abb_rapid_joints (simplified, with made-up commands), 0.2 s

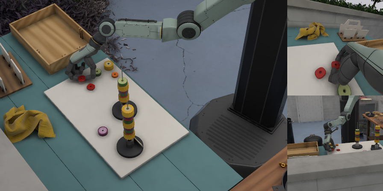R joints 55 39 53 27 -57 -4, 609 -532 771, 32 28 -91, 64 -77 0, 17, tips 23 30 129, 23 79 130, 8 52 87, -13 49 77. Torso joints 576. Camera 1543 618 2275, -51 -43 -74, -64 77 -1
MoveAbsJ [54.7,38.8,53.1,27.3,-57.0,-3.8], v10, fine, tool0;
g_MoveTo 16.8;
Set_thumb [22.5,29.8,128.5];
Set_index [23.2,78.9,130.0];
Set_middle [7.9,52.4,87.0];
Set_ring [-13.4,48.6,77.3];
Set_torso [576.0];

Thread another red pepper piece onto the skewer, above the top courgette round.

MoveAbsJ [53.8,36.9,63.2,25.7,-64.6,-0.2], v300, fine, tool0;
g_MoveTo 1.1;
Set_thumb [22.4,32.7,127.2];
Set_index [23.7,75.2,128.4];
Set_middle [7.9,52.4,83.1];
Set_ring [-13.4,48.6,74.0];
